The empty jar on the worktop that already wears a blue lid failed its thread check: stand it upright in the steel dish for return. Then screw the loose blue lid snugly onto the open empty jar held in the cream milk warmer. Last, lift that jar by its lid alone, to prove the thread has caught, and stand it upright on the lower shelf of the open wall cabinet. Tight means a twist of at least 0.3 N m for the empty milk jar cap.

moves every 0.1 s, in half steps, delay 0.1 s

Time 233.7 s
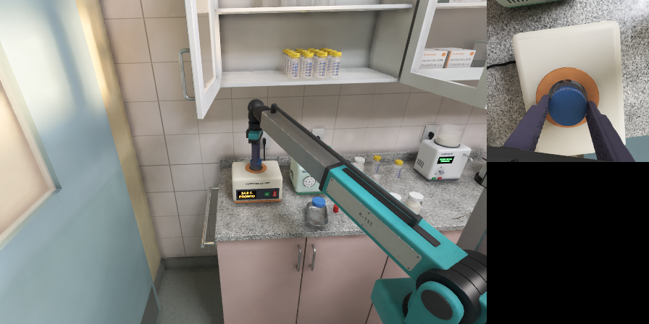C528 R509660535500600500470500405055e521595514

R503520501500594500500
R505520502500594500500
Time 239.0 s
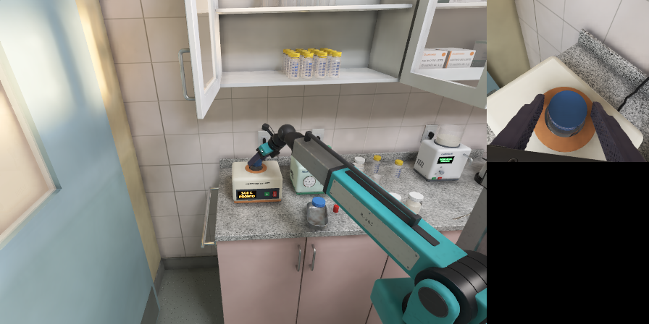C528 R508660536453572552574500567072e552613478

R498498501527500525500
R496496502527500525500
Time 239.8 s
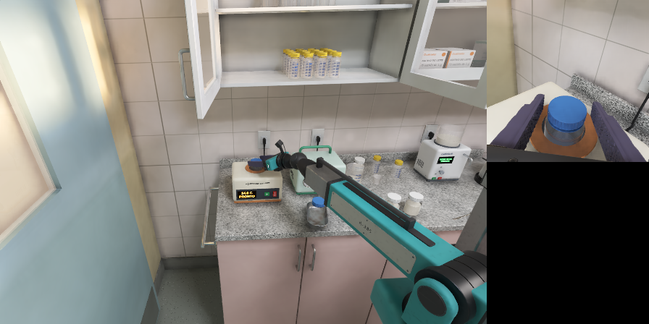C528 R508659537437535569574500567072e562634465

hold
R499500498500500500493
hold
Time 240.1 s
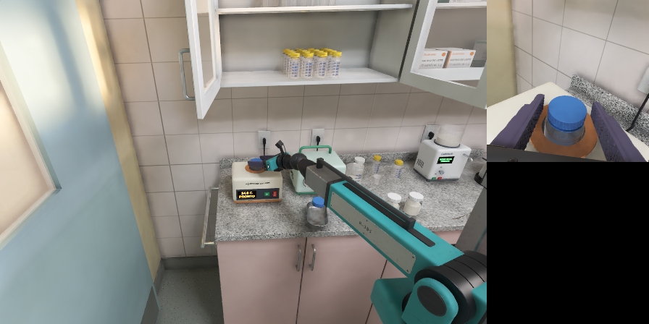C528 R508659537437534569574500567072e562635465

hold
hold
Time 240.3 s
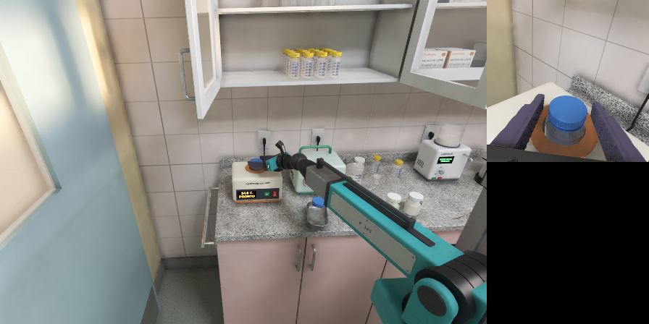C528 R508659537437534569574500567072e562635465

hold
R500500500500500500493
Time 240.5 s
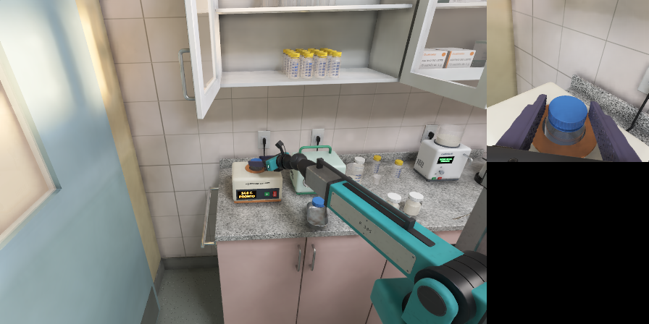C528 R508659537437534569574500567065e562635465

hold
R500500500500500500493
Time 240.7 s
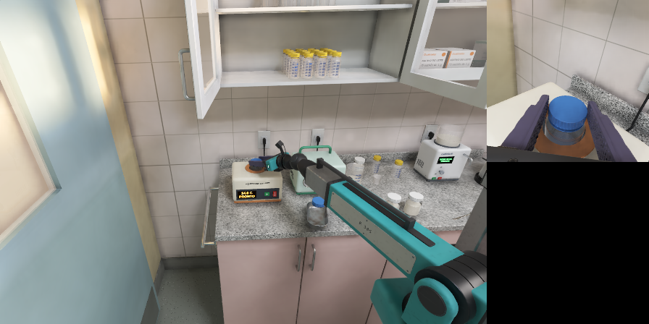C528 R508659537437534569574500567058e562635465

hold
hold
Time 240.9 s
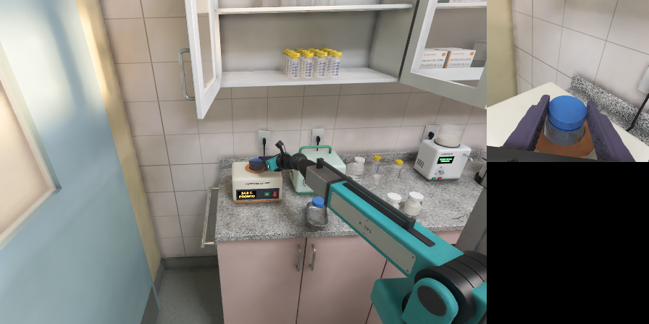C528 R508659537437534569574500567055e562635465

hold
R500500500500500500493
R500500500500500500504
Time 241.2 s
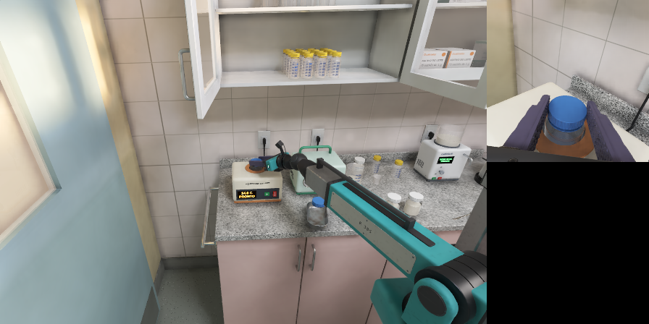C528 R508659537437534569574500567055e562635465

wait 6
R500486500
R500470500
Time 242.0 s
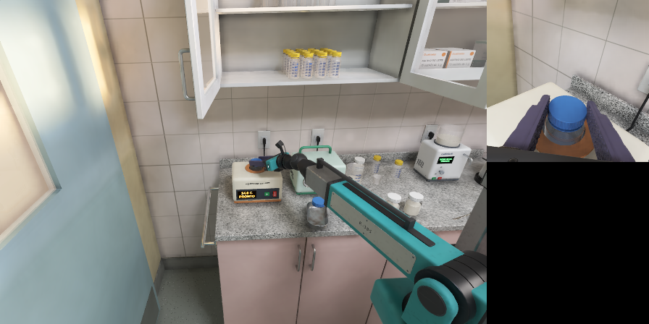C528 R508659537437534569574500567055e562635465

R500444500
R500422500
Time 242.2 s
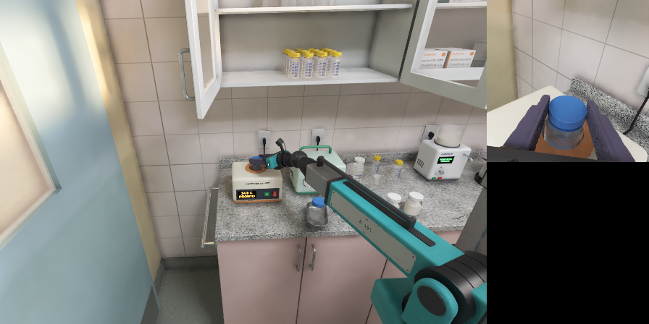C528 R508655537437534569574500567055e562632465

R499410498
R498406496
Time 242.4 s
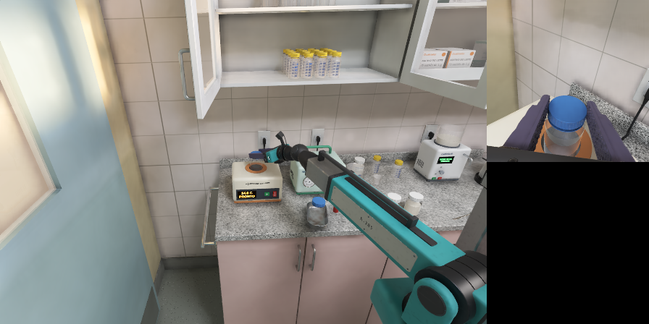C528 R508646537437535569574500567055e562626465

R499404489
R499404480
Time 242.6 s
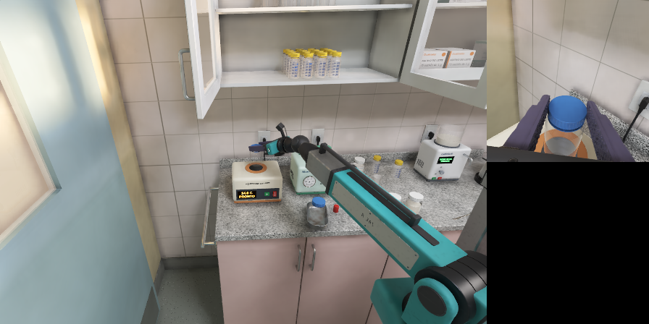C528 R508637536437535569574500567055e562618465

R500402464
R501400451
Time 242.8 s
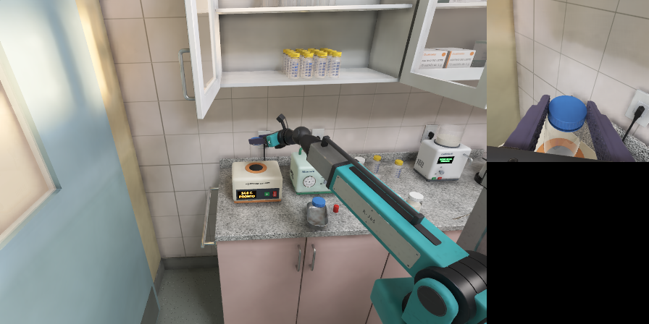C528 R508627534437535569574500567055e562610464

R501400446
R500400449
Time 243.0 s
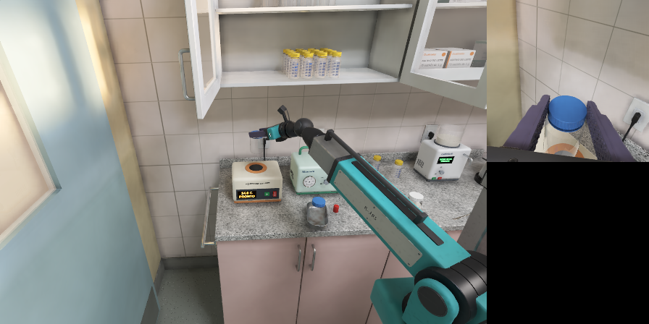C528 R508617528437535569574500567055e562601459

R499398456
R500394467
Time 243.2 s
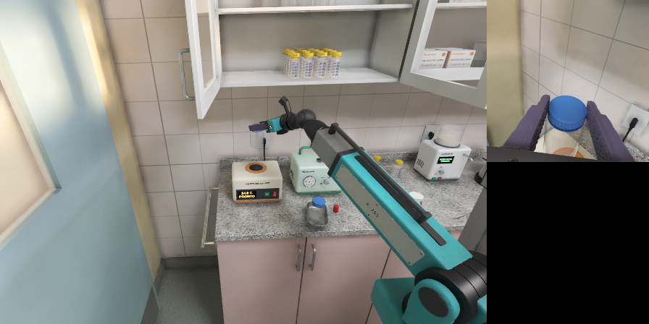C528 R508606523437535569574500567055e563593454

R499390479
R498386487
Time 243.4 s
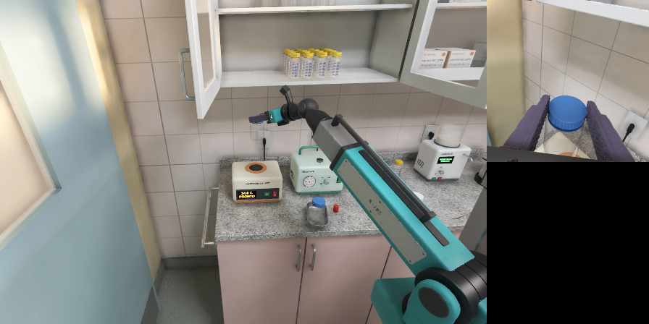C528 R509595520437535569574500567055e563583451

R500386496
R499386498
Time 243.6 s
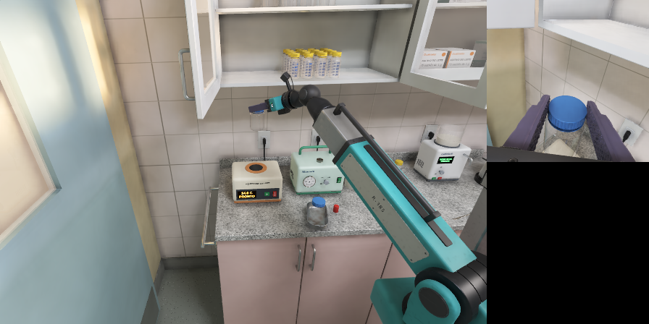C528 R509583519437535569574500567055e562573451

R500388500
R498388501
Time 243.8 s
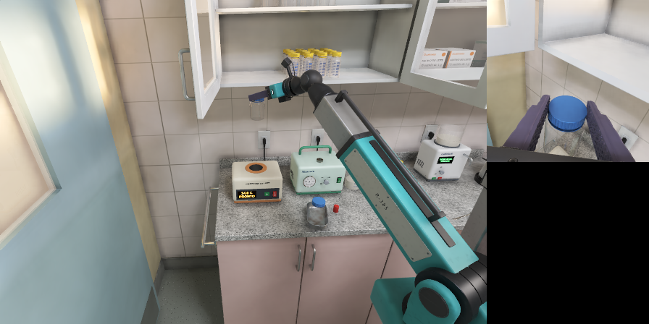C528 R509572519437535569574500567055e562563451

R500386500
R500386500
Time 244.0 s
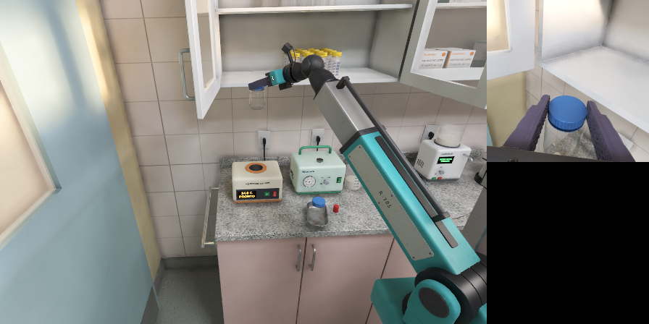C528 R509560519437535569574500567055e562553452

R500394500
R498406501
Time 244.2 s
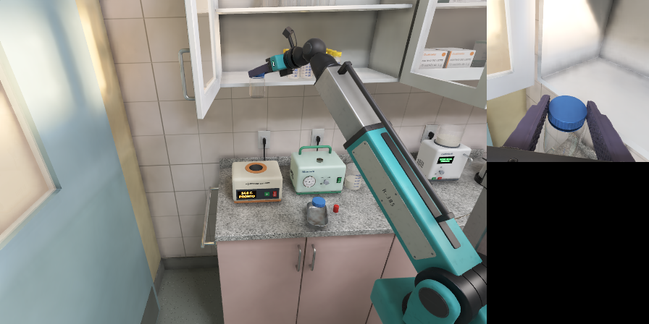C528 R509548519437535569574500567055e562542453

R498430501
R500454500
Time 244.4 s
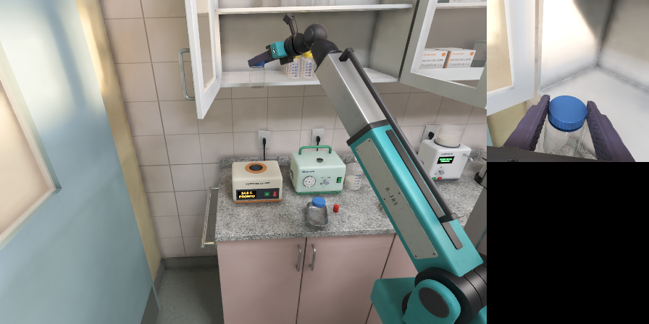C528 R509539519437535569574500567055e561533453

R500478500
hold
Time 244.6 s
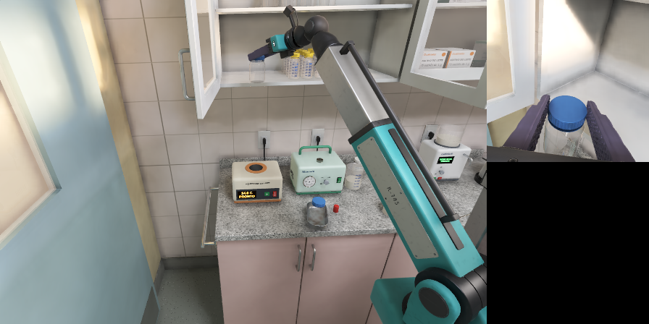C528 R509535519437535569574500567055e561528454

hold
hold
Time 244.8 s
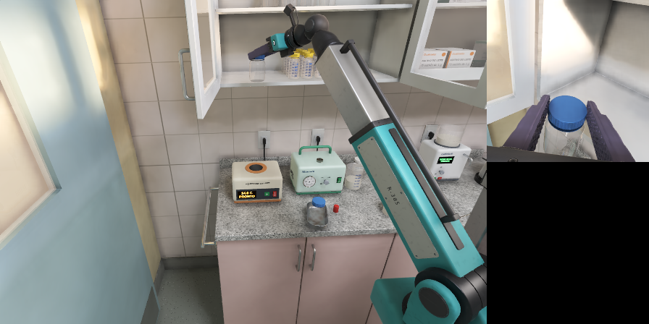C528 R509535519437534569574500567055e561527454

hold
R498500510
R496502524
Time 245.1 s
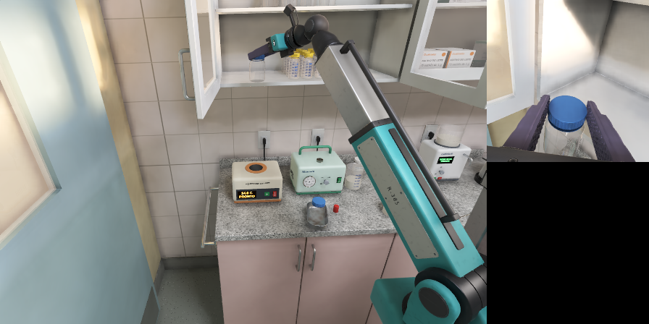C528 R509535519437534569574500567055e561528454

R496502546
R495502567
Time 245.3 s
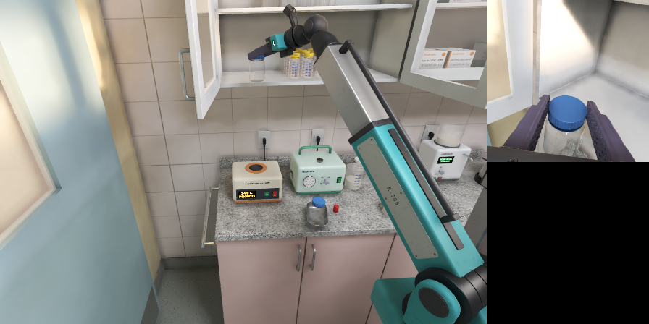C528 R508536521437534569574500567055e561528456

R494502579
R493504586
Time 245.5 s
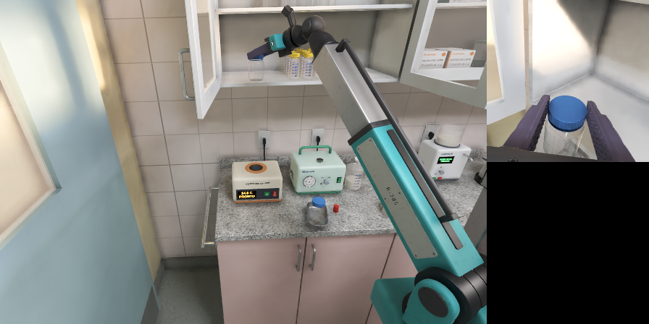C528 R508536528437534569574500568055e560527462

R493502586
R494504583
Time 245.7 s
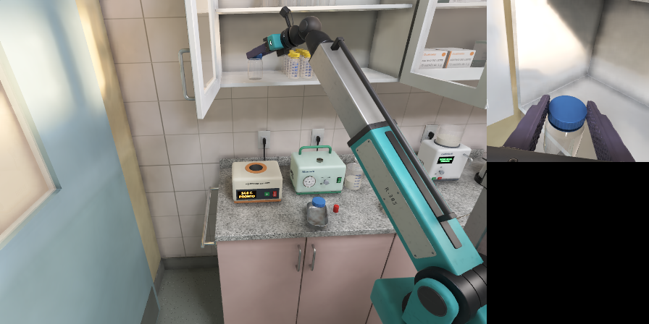C528 R507536537437534569574500568055e559527470

R495504573
R494506561
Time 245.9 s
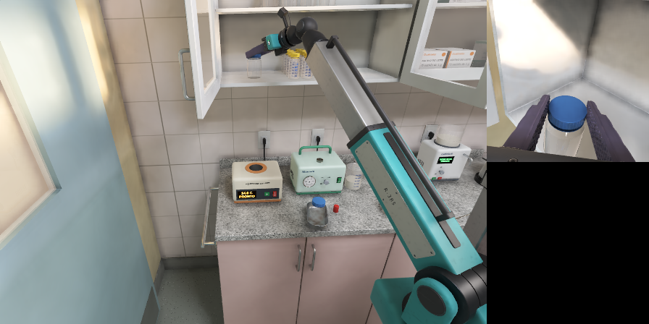C528 R506537545437535569574500568055e558527478

R496510538
R498514519
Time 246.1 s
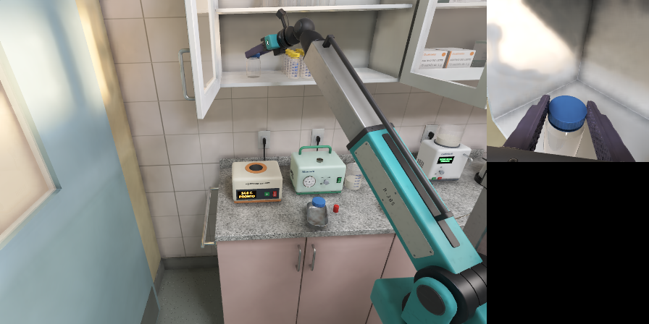C528 R505537552437534569574500568055e557528485

R501518506
R501518502
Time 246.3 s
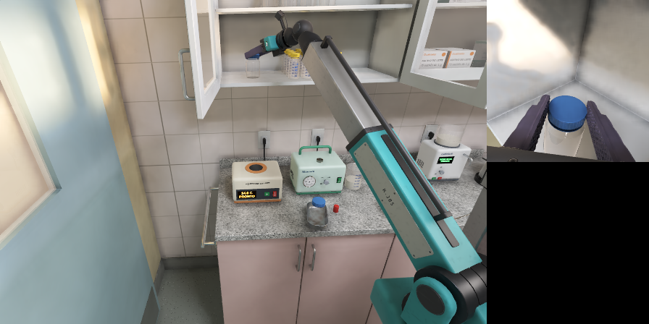C528 R505539555437534569574500567055e557529487

hold
R499504498
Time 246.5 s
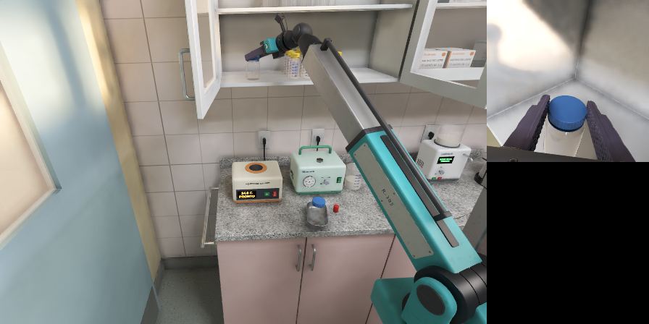C528 R505541555437534570574500567055e557531487

hold
hold
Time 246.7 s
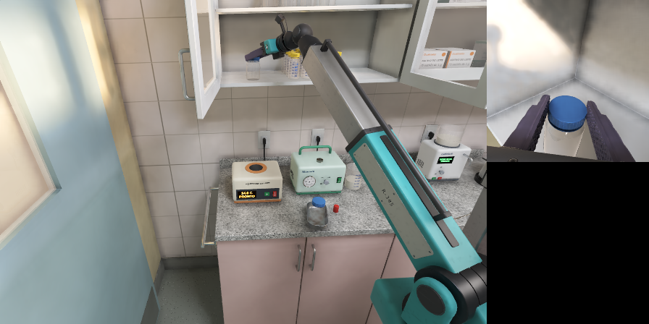C528 R505541555437534570574500567055e557531487

R499504498497500499527
hold
hold
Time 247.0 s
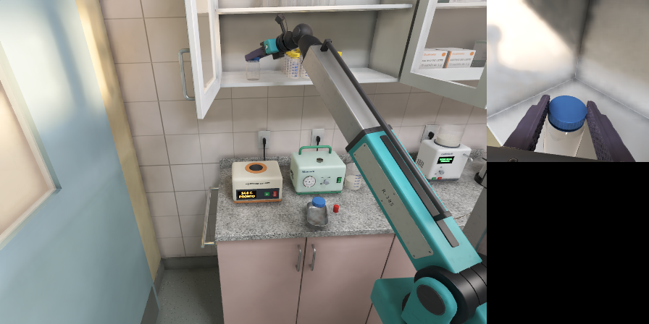C528 R505541555437534570574500567055e557531487

hold
hold
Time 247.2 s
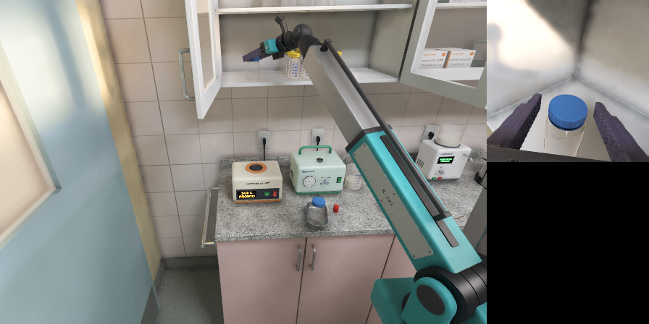C528 R505541555437534569574500567082e557531487

hold
R503500496
R510498489
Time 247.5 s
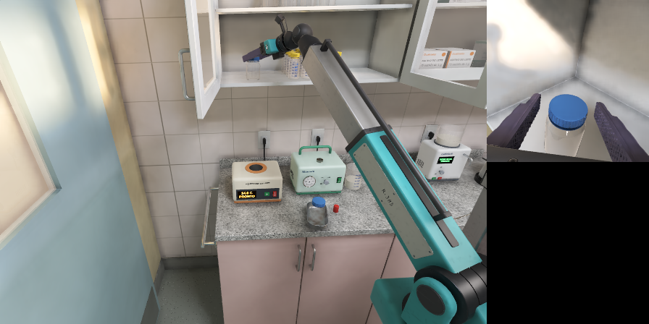C528 R505541555437535569574500567082e557531487

R525496473
R540494454
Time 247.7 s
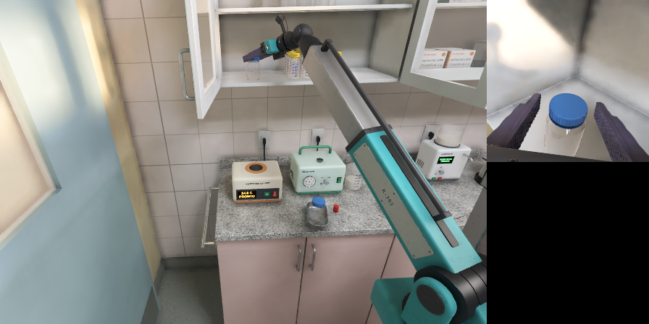C528 R506541554437535569574500567082e558531486

R555492438
R563490428
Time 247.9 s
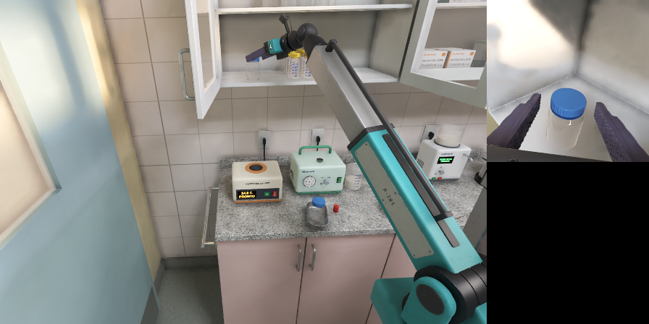C528 R510541549437535569574500567082e562531482

R565490427
R561492433
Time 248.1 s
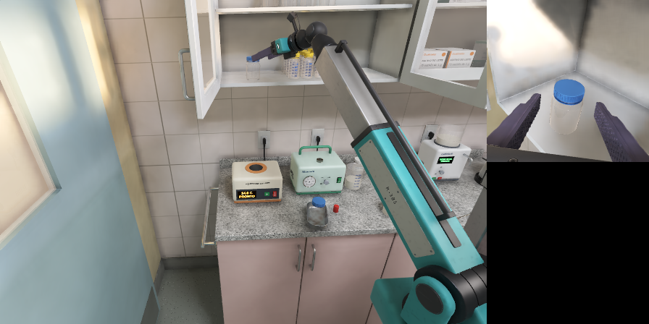C528 R516540542437534569574500567082e568531475

R548494448
R532496465
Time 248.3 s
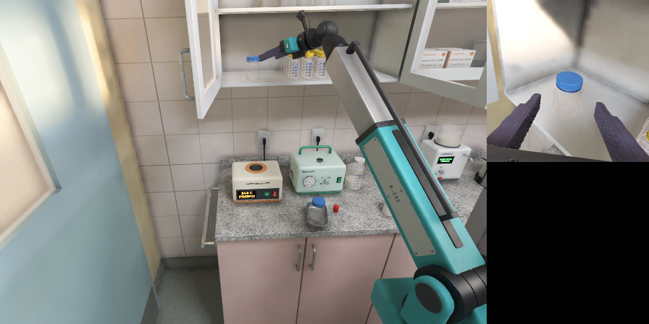C528 R523539535437534570574500567082e574530468

R517498481
hold
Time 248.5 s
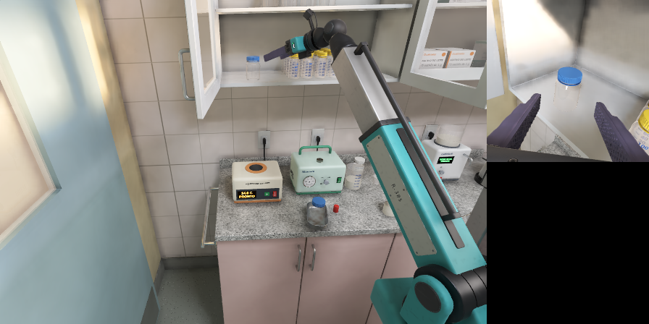C528 R527538531437534569574500567082e577530464

hold
hold
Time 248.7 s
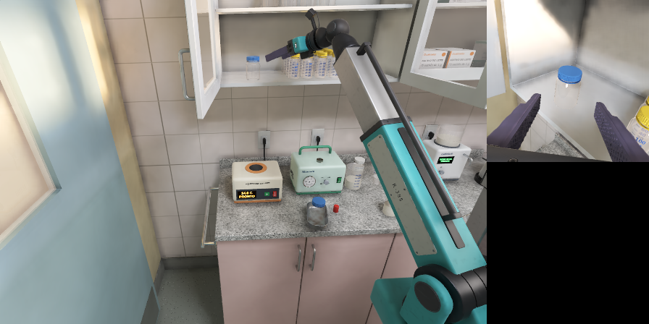C528 R528538530437534569574500567082e578530463

hold
hold
